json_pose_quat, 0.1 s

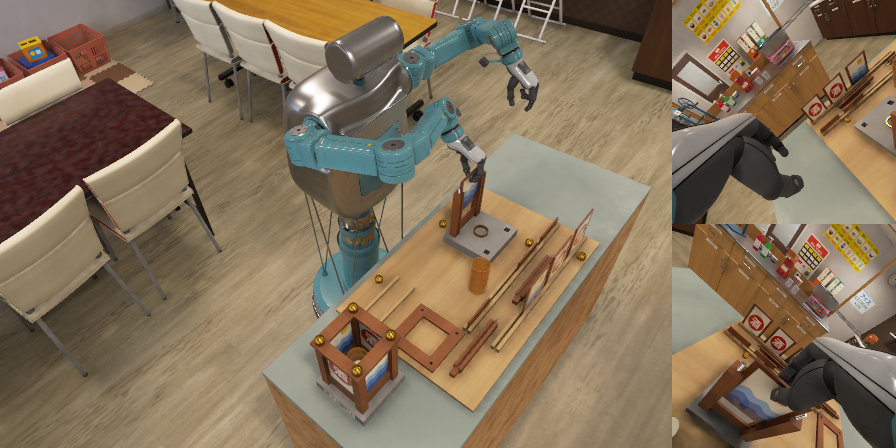R 411 94 1056, 5 1 -100, 100 -1 5, 0, tips 15 39 124, 20 53 125, 3 54 125. L 401 360 1154, -1 -1 -100, -100 0 1, 20, tips 15 -22 124, 15 -71 125, 6 -43 74. Base. Camera 973 -955 2101, -52 45 -73, 73 68 -10
{"right": {"position": [0.411, 0.094, 1.056], "rotation": [0.013, 0.709, 0.705, 0.020], "gripper": 0.000, "thumb": [0.015, 0.039, 0.124], "index": [0.020, 0.053, 0.125], "middle": [0.003, 0.054, 0.125]}, "left": {"position": [0.401, 0.360, 1.154], "rotation": [0.006, 0.708, -0.706, 0.001], "gripper": 0.020, "thumb": [0.015, -0.022, 0.124], "index": [0.015, -0.071, 0.125], "middle": [0.006, -0.043, 0.074]}, "base": [0.000, 0.000, 0.000]}

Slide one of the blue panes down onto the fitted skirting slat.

{"right": {"position": [0.410, 0.094, 1.029], "rotation": [0.013, 0.709, 0.705, 0.021], "thumb": [0.018, 0.057, 0.117], "index": [0.020, 0.040, 0.120], "middle": [0.004, 0.048, 0.122]}}
